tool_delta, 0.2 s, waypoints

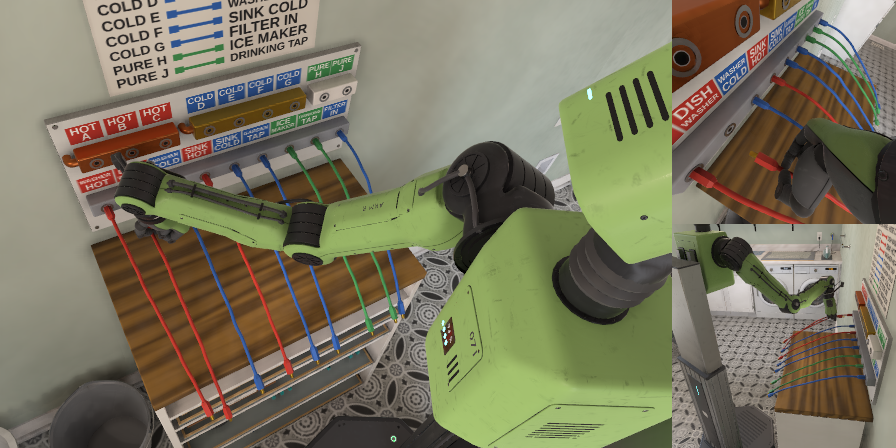R -255 872 582, -50 86 -6, 73 46 51, 0, tips 17 37 107, 19 53 109, 7 46 62, -10 44 55. Base. Camera 1904, 10 80 59, 99 -13 0

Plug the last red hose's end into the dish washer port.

R525516511495497501501t505526481i506476479m500500500r500500499 B500500500
